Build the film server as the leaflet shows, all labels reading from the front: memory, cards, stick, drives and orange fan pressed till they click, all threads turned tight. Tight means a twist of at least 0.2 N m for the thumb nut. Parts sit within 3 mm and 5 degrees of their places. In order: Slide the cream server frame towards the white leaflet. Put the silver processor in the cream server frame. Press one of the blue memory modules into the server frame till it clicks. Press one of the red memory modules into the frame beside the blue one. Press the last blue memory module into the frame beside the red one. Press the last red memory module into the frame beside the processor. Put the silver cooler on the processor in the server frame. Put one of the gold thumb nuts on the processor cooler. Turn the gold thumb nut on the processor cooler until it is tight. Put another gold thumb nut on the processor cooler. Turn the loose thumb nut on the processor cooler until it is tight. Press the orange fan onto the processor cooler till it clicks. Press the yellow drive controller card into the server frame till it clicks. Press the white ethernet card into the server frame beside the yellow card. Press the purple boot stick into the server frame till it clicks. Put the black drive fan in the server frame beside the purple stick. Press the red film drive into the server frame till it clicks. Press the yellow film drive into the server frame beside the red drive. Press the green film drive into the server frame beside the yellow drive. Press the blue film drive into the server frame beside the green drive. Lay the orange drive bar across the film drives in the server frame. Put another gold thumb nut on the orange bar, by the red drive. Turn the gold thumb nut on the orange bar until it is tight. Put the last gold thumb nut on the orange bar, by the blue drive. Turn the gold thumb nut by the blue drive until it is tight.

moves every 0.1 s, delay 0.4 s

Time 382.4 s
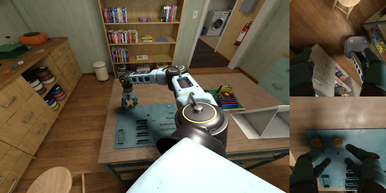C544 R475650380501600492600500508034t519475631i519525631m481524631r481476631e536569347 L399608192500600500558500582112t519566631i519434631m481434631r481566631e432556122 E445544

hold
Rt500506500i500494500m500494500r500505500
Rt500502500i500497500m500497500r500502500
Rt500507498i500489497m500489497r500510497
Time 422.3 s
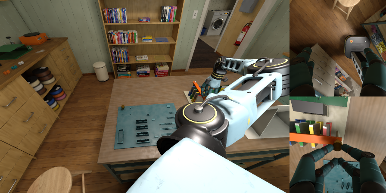C544 R603625384492600499513500401016t518483630i519516631m481506631r481495632e590545315 L399608192500600500558500582112t519566631i519434631m481434631r481566631e431556123 E445544

R500501503500525500500
R501501503500525500500
R501501503500525501500
R501501503500525501500
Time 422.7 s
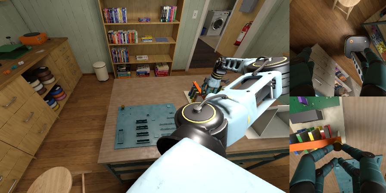C544 R603625385492600501485500401016t518483630i519516631m481506631r481495632e589544315 L399608192500600500558500582112t519566631i519434631m481434631r481566631e431557123 E445544

R501501503500525500500
R502501503500525500500e500501501
R502501503500524500500
R502501503500524500500
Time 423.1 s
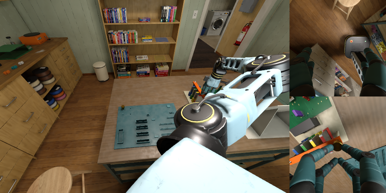C544 R603625386492600503458500409016t518483630i519515630m481506631r481495632e589543315 L399608192500600500558500582112t519566631i519434631m481434631r481566631e431556123 E445544

R503501503500525500500
R503501502500525500500
R503501502501525500500
R503501502501525500500
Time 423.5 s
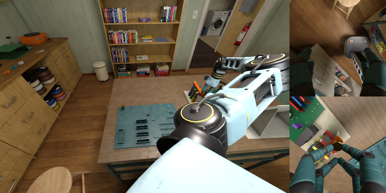C544 R604625387494600505434500425016t518484630i519515630m481506631r481495632e589542316 L399608192500600500558500582112t519566631i519434631m481434631r481566631e431557123 E445544

R503502502500525500500
R504502502500525500500
R504502501500525500500
R504501501500525500500
